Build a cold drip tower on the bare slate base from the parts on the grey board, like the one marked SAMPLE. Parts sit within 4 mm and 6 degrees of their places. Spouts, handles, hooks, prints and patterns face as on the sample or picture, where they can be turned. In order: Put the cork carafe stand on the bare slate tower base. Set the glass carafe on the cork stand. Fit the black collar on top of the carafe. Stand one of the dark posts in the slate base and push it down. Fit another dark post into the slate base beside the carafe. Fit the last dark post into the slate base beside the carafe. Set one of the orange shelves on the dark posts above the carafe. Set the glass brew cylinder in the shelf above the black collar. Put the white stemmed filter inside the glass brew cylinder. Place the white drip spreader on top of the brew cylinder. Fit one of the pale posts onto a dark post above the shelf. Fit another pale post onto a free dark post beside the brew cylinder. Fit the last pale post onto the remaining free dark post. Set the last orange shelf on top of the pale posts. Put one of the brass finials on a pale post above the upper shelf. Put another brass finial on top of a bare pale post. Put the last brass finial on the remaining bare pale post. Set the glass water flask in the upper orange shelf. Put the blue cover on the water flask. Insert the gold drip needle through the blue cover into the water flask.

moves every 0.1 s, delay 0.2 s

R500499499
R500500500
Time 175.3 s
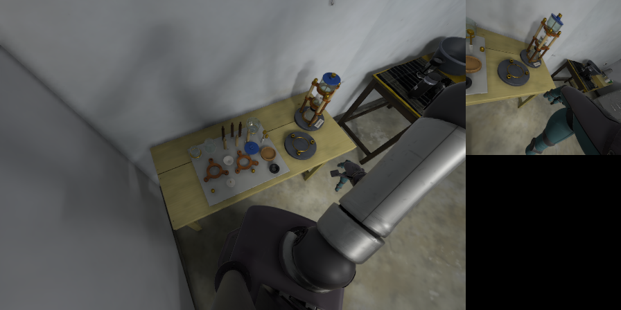C563 R616699322500600500536500593096t515488623i521606624m504606625r487607622l472604602e595561298

R500501502499499499500
R500502505498496498500e500501501
R501504510495493496500e500501501
R501505515493491495500e500501500
R501506520491488493500e499501502
R499506525490485492500e498502503
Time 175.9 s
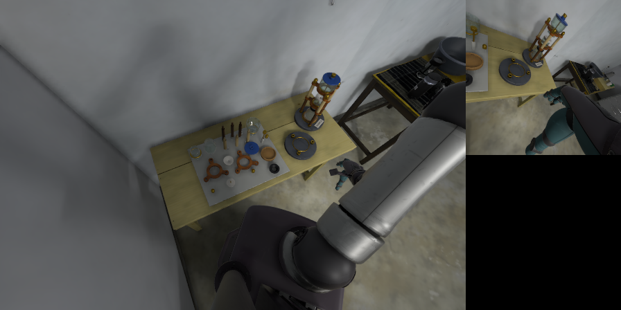C563 R617700324503600496531503595096t515488623i521606624m504606625r487607622l472604602e595561299

R497504530488482491500e498502504
R494503535487480492500e497503505
R490499540486478492500e497503505
R486496543485475493500
R479490545485473495500
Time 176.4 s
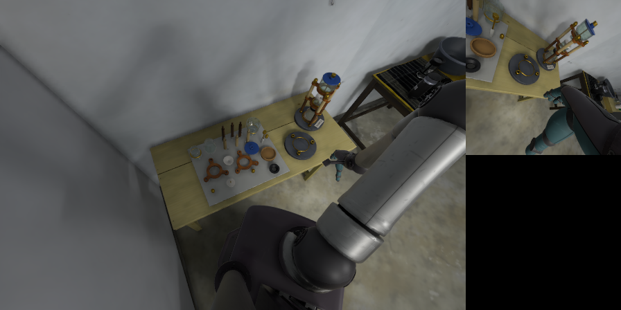C563 R617702336517597482508517598096t515488623i521606624m504606625r487607622l472604602e594562300

R473484546484471497500e497503506
R467478547485469499500e497503506
R460472546485466502500e495504508
R454466544486464505500e497505506
R450459541487463507500e497505506
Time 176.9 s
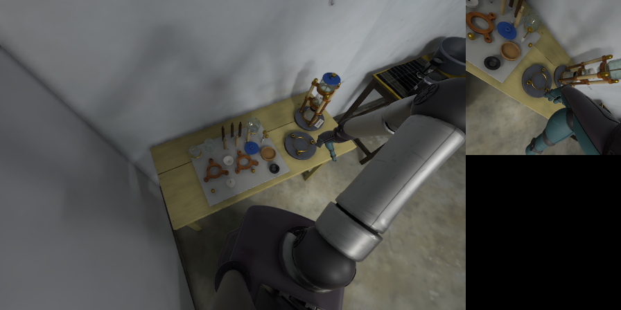C563 R607696356533590471470539587096t515488623i521606624m504606625r487607622l472604602e592563302

R447452537489462510500e497505506
R446447532491461513500e497504506
R446443526493460515500e497505506
R447440521495460517500e497505506
R450439516497461518500e497506506
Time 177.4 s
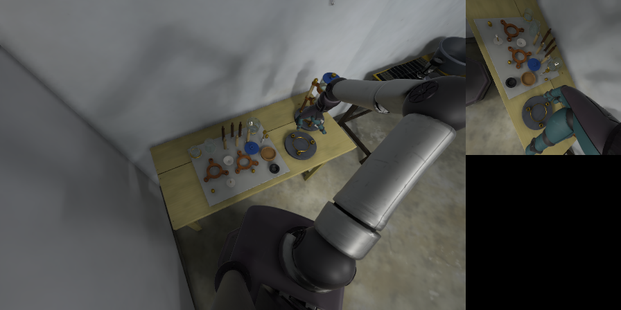C563 R585677373537590476425544549096t515488623i521606624m504606625r487607622l472604602e591564305

R455439511498463519500e497505506
R460441506500465519500
R466445502501468518500
R471450500502471517500
R477456498502475515500
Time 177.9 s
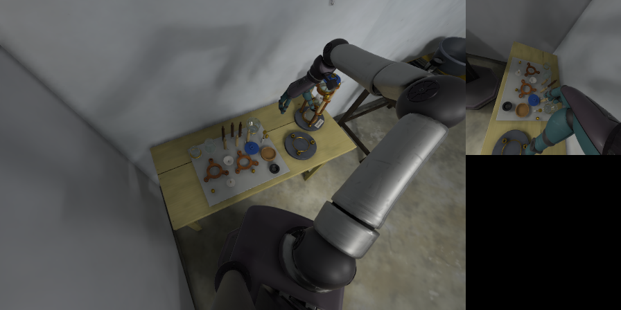C563 R564652380521597491402521497096t515488623i521606624m504606625r487607622l472604602e589566307

R483462497502479513500
R487470496502483510500
R491478496502488508500
R495487497501493505500
hold
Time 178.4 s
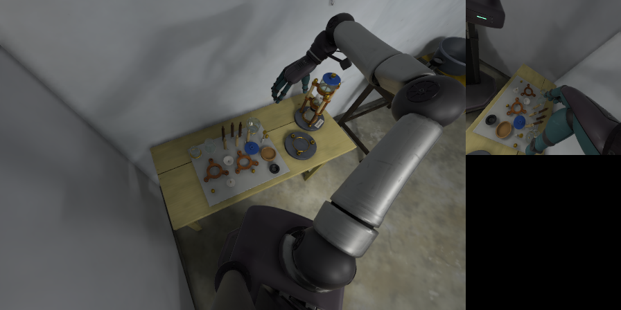C563 R554634380503600499407502464096t515488623i521606624m504606625r487607622l472604602e589567308

hold
R500499498500500500500
R500499498
hold
hold
hold
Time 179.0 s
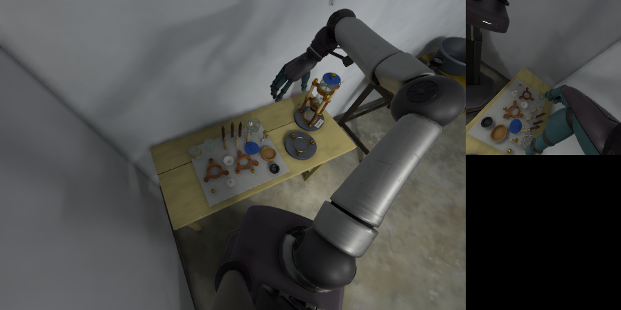C563 R553632380500600500409500460096t515488623i521606624m504606625r487607622l472604602e589567308

R501499498
R501499497
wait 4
R500502498e498503501
R500505498e498507501
R500511498e498512501
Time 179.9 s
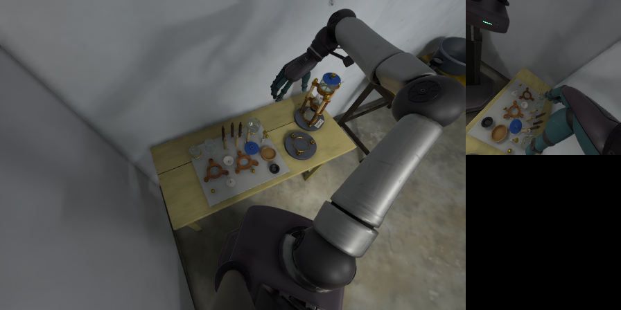C563 R553632380500600500408500460096t515488623i521606624m504606625r487607622l472604602e589567308

R501515499e499518501
R501521499e500523501
R501525499e500527501
R500530498e501529501
R500531498e500529502
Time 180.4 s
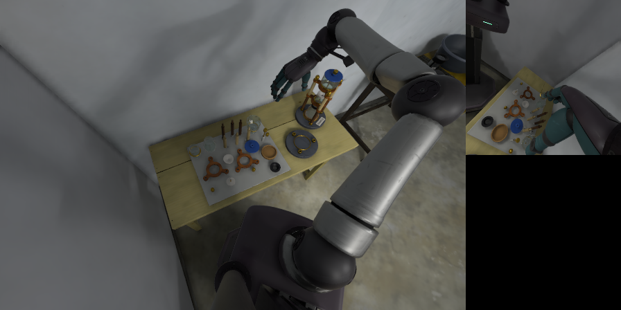C563 R554635382500600500408500460096t515488623i521606624m504606625r487607622l472604602e589568310

R500530498e500529502
R500527499e500528501
R500525499e500527501
R501523499e500526501
R501523498e500525501
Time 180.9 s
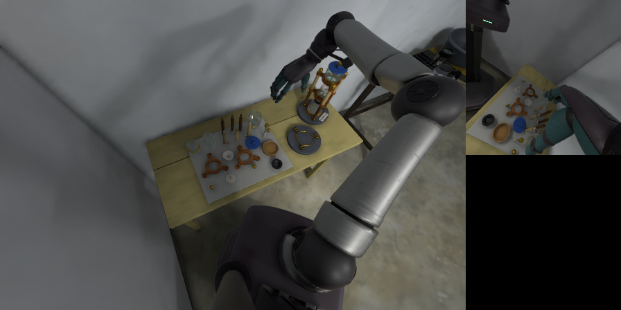C564 R557641380500600500408500460096t515488623i521606624m504606625r487607622l472604602e592573309

R500523498e500525501
R500522498e499525501
R500524499e499526501
R500524499e499526501
R500524499e500526501
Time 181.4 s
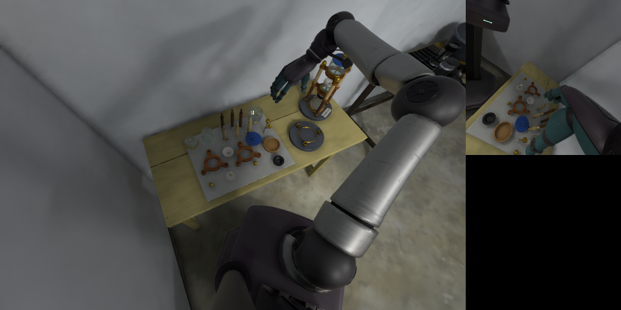C562 R552636383500600500408500460096t515488623i521606624m504606625r487607622l472604602e587569312

R501524498e500526501
R501525498e500527501
R501525498e500527501
R500524499e500526501
R500523499e500525501
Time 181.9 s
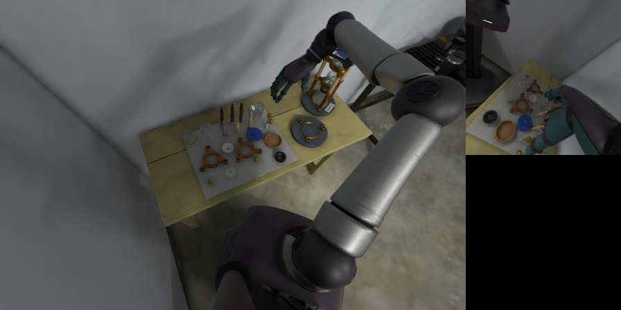C564 R554638380500600500409500459096t515488623i521606624m504606625r487607622l472604602e590571309

R500522499e499525501
R500524498e499526501
R500524498e499527501
R500526498e500528501
R501527499e500528501
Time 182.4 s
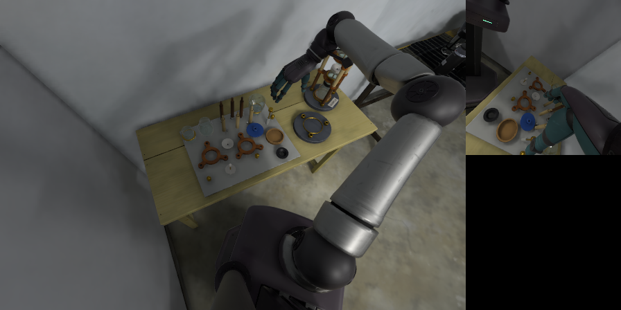C563 R550636381500600500408500460096t515488623i521606624m504606625r487607622l472604602e585568310

R501526499e500527501
R501525499e500526501
R500522499e500525501
R500522499e500525501
R500523499e500525501
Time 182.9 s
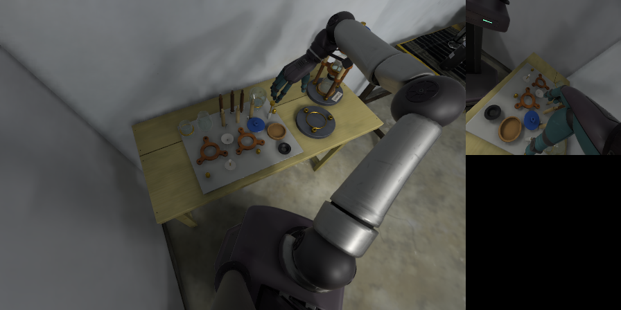C563 R552637383500600500409500459096t515488623i521606624m504606625r487607622l472604602e588569312

R500522498e499524501
R500519498e499524500
R500514498e498520500
R500509499e499514500
hold
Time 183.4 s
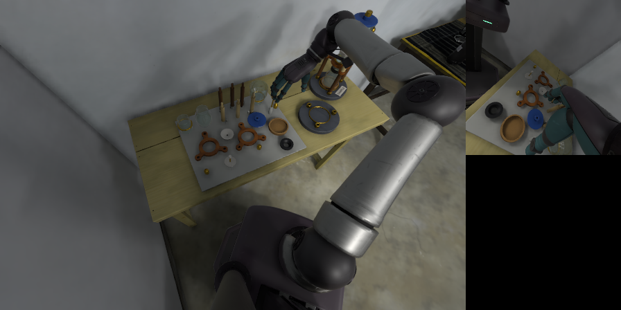C563 R552636383500600500409500459096t515488623i521606624m504606625r487607622l472604602e588569312

hold
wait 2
Rr500497501
Ri501500500m501500500r500476499l501488505
Ri502500500m502500500r501442481l504457504
Ri502500500r502440455l507437480
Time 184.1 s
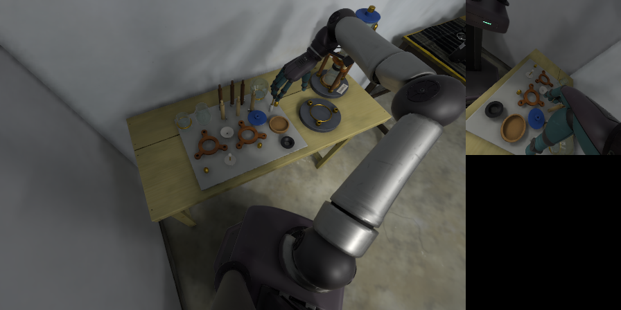C563 R552635382500600500408500460096t515488623i521606624m504606625r487606622l472604602e587570311

Rr503462450l506450456
Rr501489468l503478458
Rr501499489l500498476
Rl500501494
R501501499m500499500r500500498l501500498
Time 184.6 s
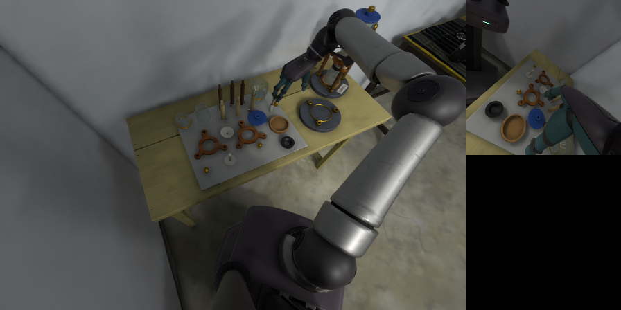C563 R552635382500600500408500460096t515488623i523606624m506606625r490540573l479537569e587570311

R500506499t500501500r500501495l500501498
R500514499
R499525500r500500498
R500535500501499500500r500500499
R500546500t501500500
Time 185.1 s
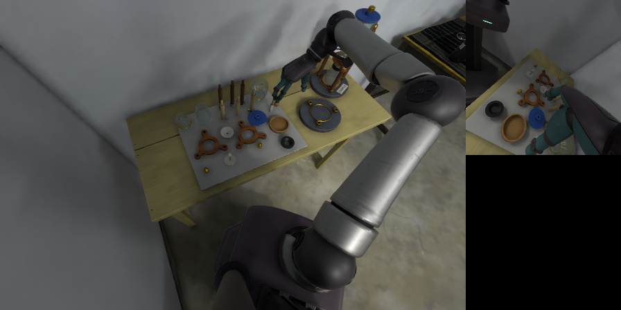C563 R552637382500600500408500460096t515488623i523606624m506606625r490540567l478539560e587571311

R500553499
R500557499500500500500t500499500
R500554499
R500545499t499500500
R500535499
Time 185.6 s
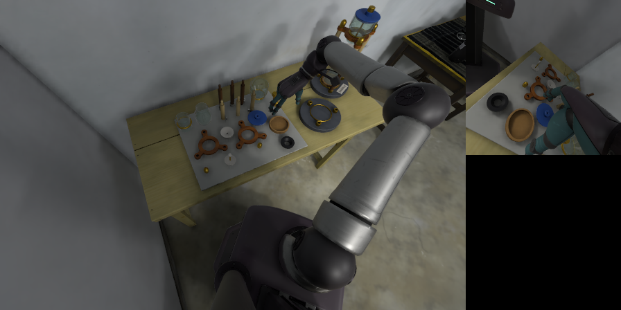C563 R552657383500600500409500459096t516488623i523606624m506606625r490540566l478539560e589579315

R501525498
R500518499
R500513499
R500510499
R501506499
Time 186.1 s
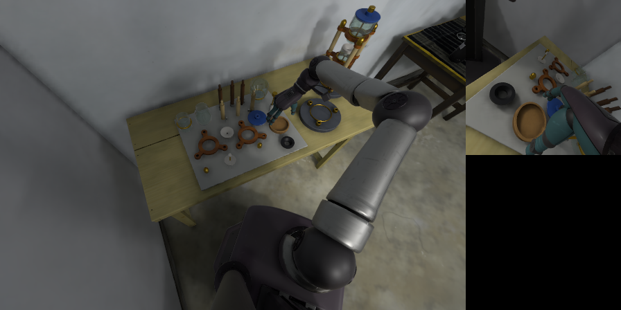C563 R552672383500600500409500459096t515489623i523606624m506606625r490540566l478539560e590586318

hold
hold
hold
hold
hold
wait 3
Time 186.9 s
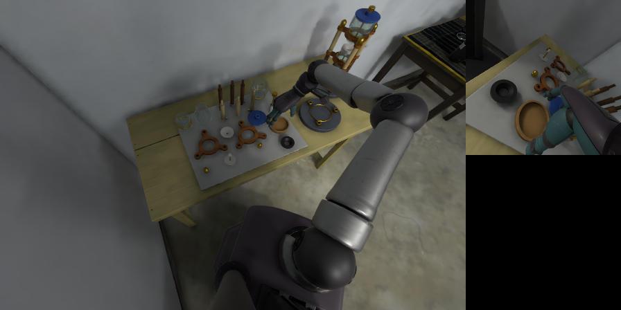C563 R552675383500600500409500459096t515488623i523606624m506606625r490540566l478539560e590588318

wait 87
R500503499
R499508499
R499514499
R500517499t500509501i501493501m500495500
R500516499i501492501
R500513499t500508501i500493501m500495500
R500508499t500506500i500495500m500495500
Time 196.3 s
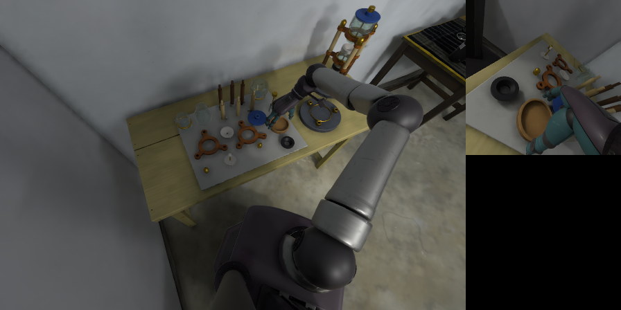C563 R552680383500600500409500459094t515493624i524601625m506603625r490540566l478539560e590590319

Rt500501500i500499500m500495500
Rm500495500
Rt500505501i500496501m500499500l501500499
Rt500511501i499494501m500498500r500500499l501500498
Rt500516501i499492501m500496500r500500497l501500497
Rm500494500
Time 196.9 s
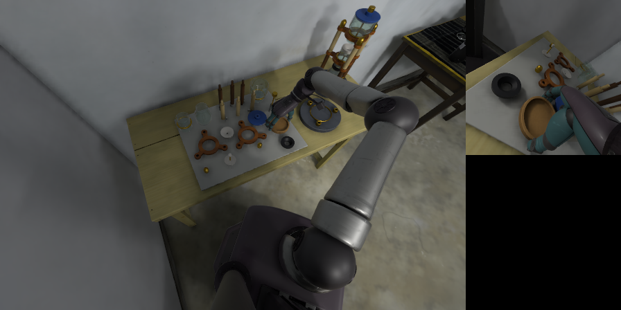C563 R552683383500600500409500459087t515496624i524598625m506598625r490540566l479539560e590592320

Rr500500497l501500497
Rr500500497
Rl500500498
Rr500500497l500500498
R500498499500501499500
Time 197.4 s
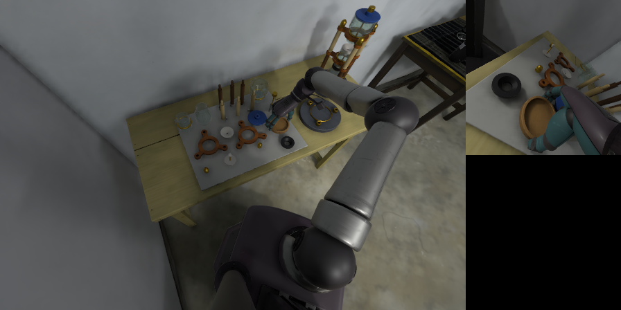C563 R552683383500600500409500459085t515498624i524598625m506598625r490540561l479539555e590592320

R502493499r500501497l500501498
R505487500500502500500
R516482503500506500500
R527480507500511500500r499501498l500501498
R541480511500516500500
R549481514501519500500
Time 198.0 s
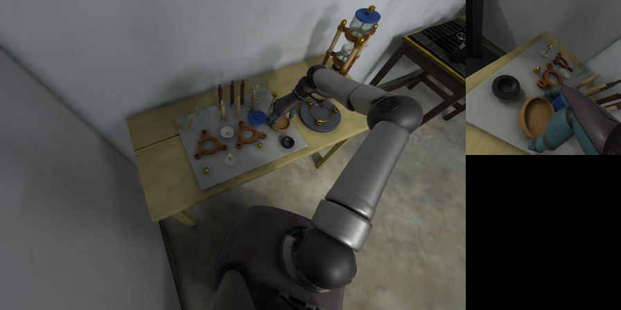C563 R553680383500600500408500462085t515498624i524598625m506598625r490541558l479540553e591590319

R555484515501522500500r500502499
R555487515501522500500
R556491515500522500500
R556494515500522500500
R555497515500522500500
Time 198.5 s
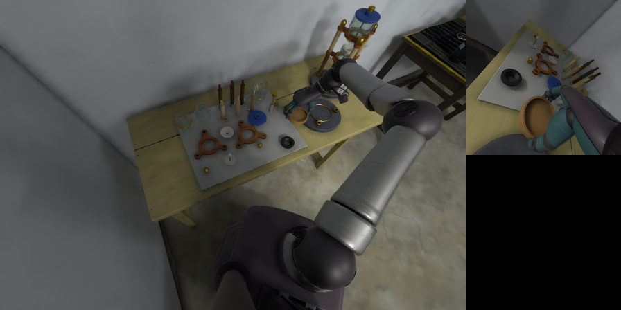C563 R574672389500600500401500489085t515498624i524598625m506598625r490543556l478541551e597589313

R553500514500521500500
R545504512501518500500
R535508509500514499500
R522512505500509499500
R511514503
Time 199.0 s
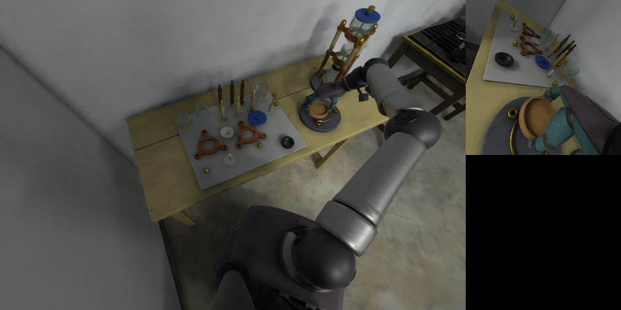C563 R597671396500600500402500521085t515498624i524598625m506598625r490543556l478541551e601596312

R503511501
hold
hold
R499499499501500500500
hold
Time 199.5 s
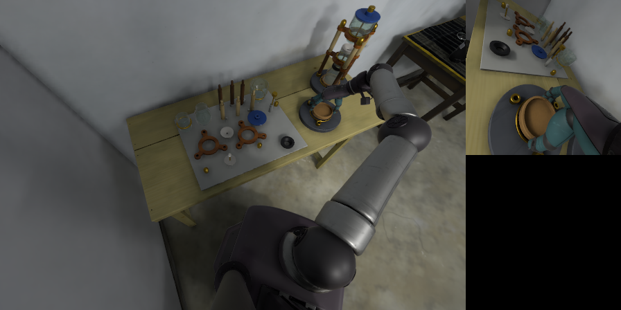C564 R602675395500600500404501528085t515498624i524598625m506598625r490543556l478541551e601599311

hold
R500500499
R500501499
R500503500501500500500
R499505500
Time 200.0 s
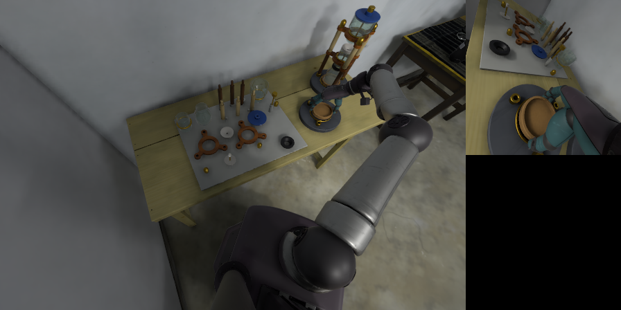C563 R603676397500600500404500528085t515498624i524598625m506598625r490543556l478541551e602601313

R499506500
R500506499500500501500
R500505499
R500503499
hold
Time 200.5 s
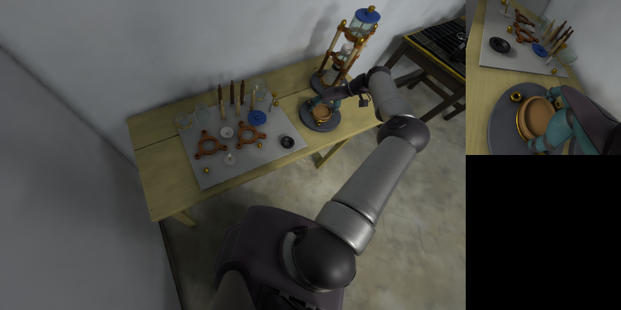C563 R603679398500600501404500528085t515498624i524598625m506598625r490543556l478541551e602602313

hold
R499500499t501507501i500496501m500497500
R499499499t499500500i500499500m500500501
Rt500498500i500502500m500502500
Rt500496500i500504500m500504500
R500499499t501491499i499505500m500509500r500499502l500499501
Rt501491499i500504500m500507500r500497503l501497503
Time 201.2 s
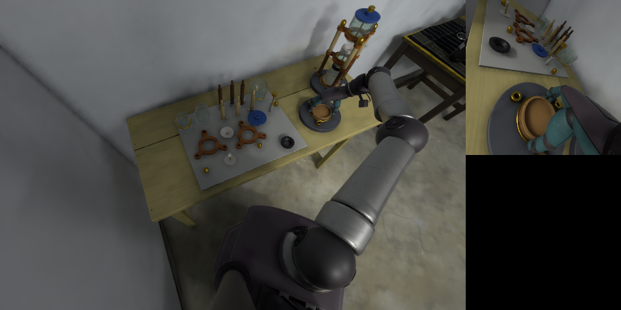C563 R603679398500600501404499528088t514496624i524599625m506599625r490543556l478541551e602603313

Rt500496499m500502500r500498506l501498505
Rt500501500r500499504l500499503
Rt500503501l500500502
R499499499r500500502l500500502
hold
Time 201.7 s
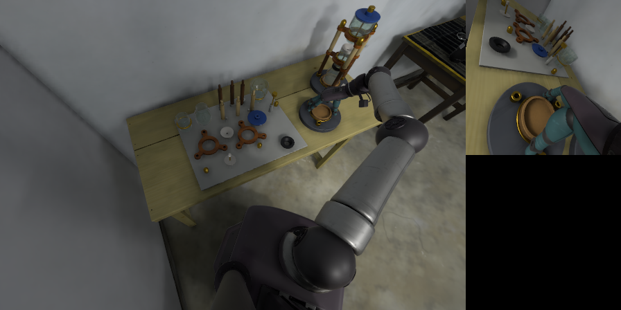C564 R602678396500600501404499528096t515487622i524605625m506605625r490541561l479539555e602601312

R499498499r500500502
Rr500500502l501500502
Rr500500502
Rr500500502
Rr500500502l500500501
R499496499
R499489499
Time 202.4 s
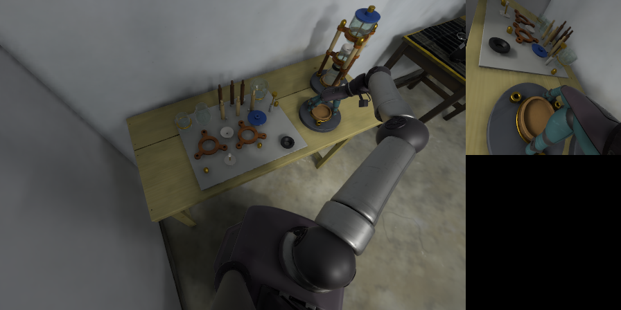C563 R602679398500600501404499528096t515489623i524605625m506605625r490541565l479539559e602603313

R497478499t500511501i500488501m501488500
R492467499
R481459498500499500500t500513500i500489500m500488500
R467455497t500508499i500493499
R455457496500498500500t500504500i500497500m500495500e495461490
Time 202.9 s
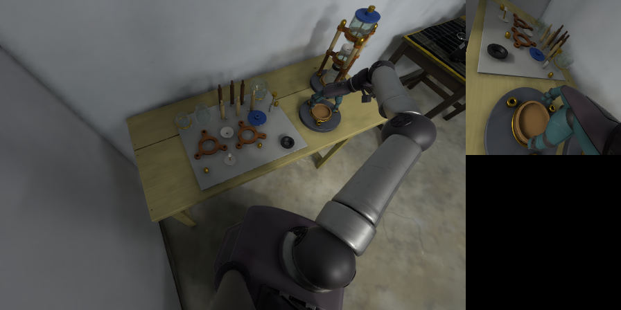C564 R600670396500600501404499528079t515499625i524593626m507594625r490541566l479539559e602597311

R446463496500498500500t500503500i500501500m500499500
R440470496500498500500t500501500i500499500m500497500
R437475496500498500500
R435479496500498500500
R435482496500497500500
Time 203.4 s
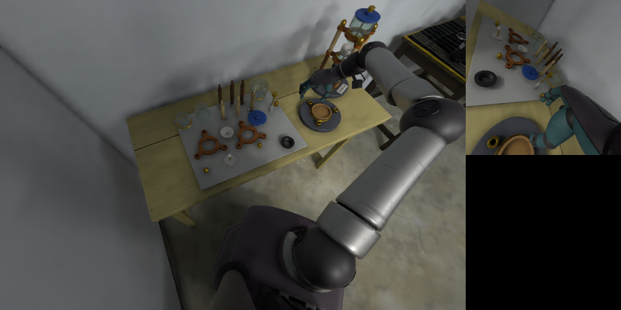C563 R580655397500600501403500526068t515506624i524589626m506589625r490541566l479539559e599582308

R434485496
R434487496500497500500
R433489496
R433491496500497500500
R433493496
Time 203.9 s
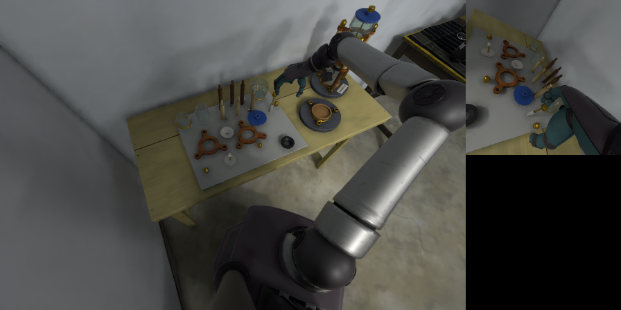C563 R552648396501600501402500522067t515506624i524588625m506587625r490541566l479539559e591571309

R433494496500497501500
R433495496
R433496496500497500500
R433497495
R434499495500497500500
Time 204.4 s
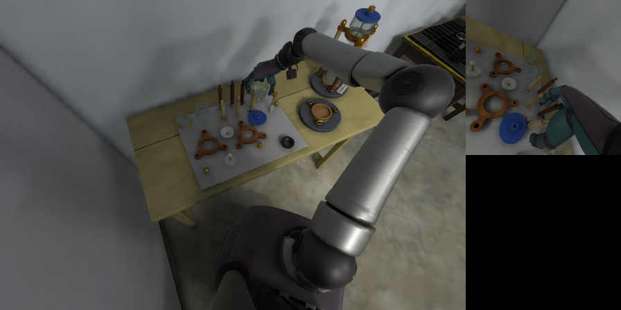C563 R523645395500600500402500518067t515506624i524588625m506587625r490541566l479539559e580567313

R434500496
R434502496501497501500
R433504496
R434507495501497500500
R436510496500498500500
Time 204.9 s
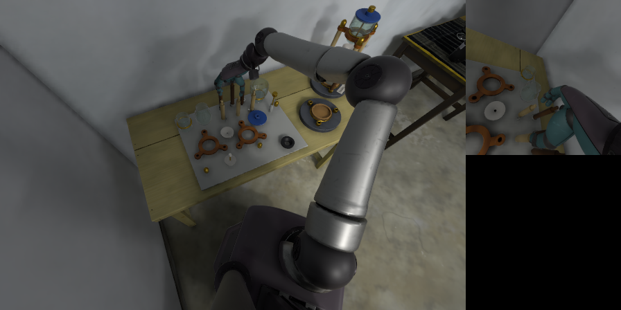C563 R494646393500600500401500515067t515506624i524588625m506587625r490541566l479539559e565567319

R439514496500498500500
R450519497
R465524497500499500500
R482525498
R493523498
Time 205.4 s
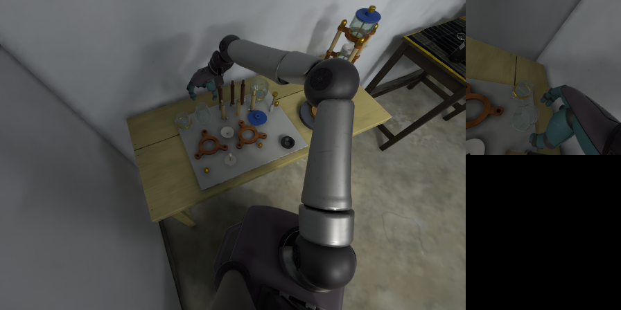C563 R468652392501600500401501512067t515506624i524588625m506587625r490541566l479539559e548572325

R498517498
hold
hold
R501500499
hold
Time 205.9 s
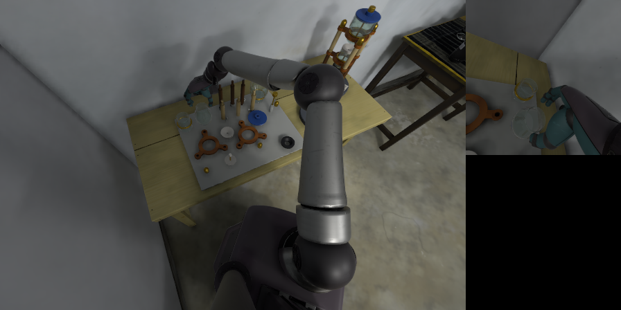C563 R465660392501600500401501511067t515506624i524588625m506587625r490541566l479539559e544577328

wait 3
R501498499
hold
hold
R502504498501499501500
R503510497t500506500i500495500m500495500
R503515497
R501514498i500495500m500495500
R500509499t500505500i500495500m500495500
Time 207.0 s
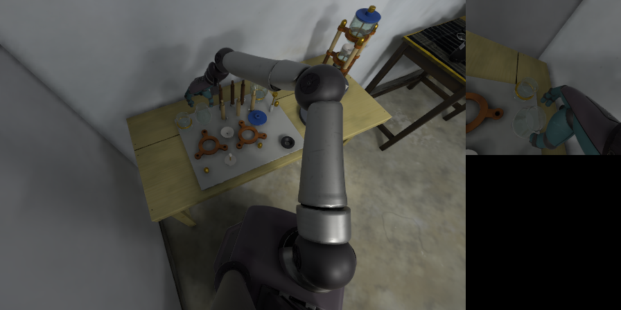C563 R465661392500600500401500511065t515507624i524587625m506586625r490541566l479539559e545578328

R500504499t500504500i500495500m500495500
Rt500504500i500495500m500495500
Rt500501500i500499500m500499500
Rt500507499i500497499m500497499r500500499l500500499
Rt501515498i499494499m500495498r500500497l501500497
Rt501518498i499492499m500492498
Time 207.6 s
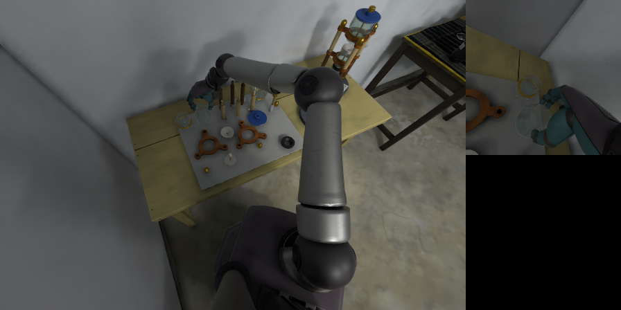C563 R465665392500600501401500511052t515513624i524580625m506579625r490541566l479539559e546580329

Rr500500497l501501497
Rt501518497i499490499m500491498r500500497l501501497
hold
Rr500500497l500500498
R501498499
R501492499r500501497l500500498
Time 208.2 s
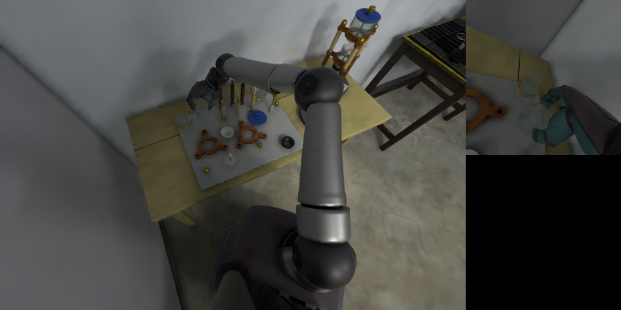C563 R465666392500600501401500511049t515515624i524580625m506579625r490540561l479540554e546580329

R501484499
R500470499
R500459499r499501498l500501499
R501446499
R502438499
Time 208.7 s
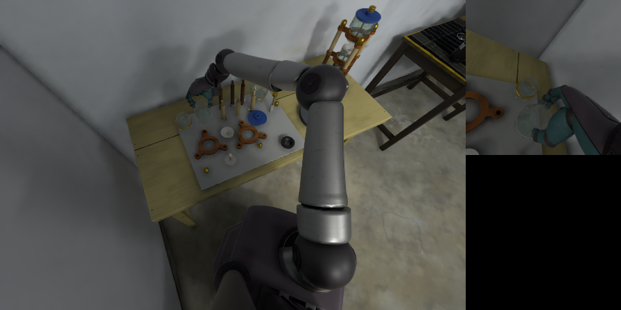C563 R465660392500600501401500511049t515515624i524579625m506579625r490541558l479540552e546578328

R508434499500501500500
R515436499r500501499l500501499
R530444500500503500500
R543454501500505500500
R555468501500506500500
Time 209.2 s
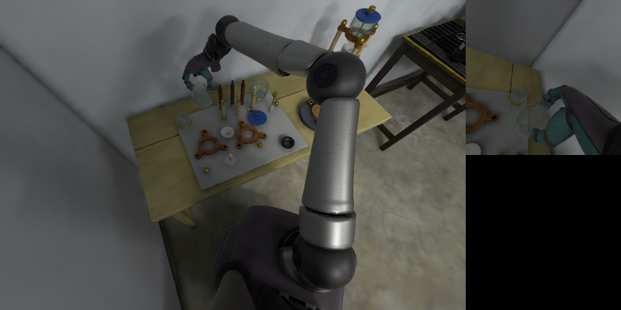C563 R469634392500600501401500511049t515515624i524579625m506579625r490542556l478541551e547567322

R562478502499507500500
R566488502499507500500
R568494502499507500500
R568498502500507500500
R568501502500507500500
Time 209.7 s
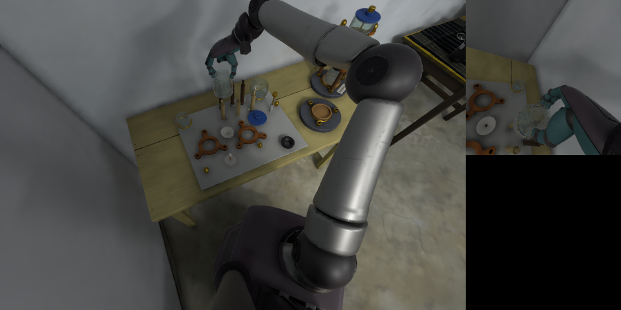C563 R493623393500600500402500521049t515515624i524579625m506579625r490543556l478542551e559558314

R567504502500507500500
R567506501500508500500
R567508501500508500500
R567509502500507500500
R567510502500507500500
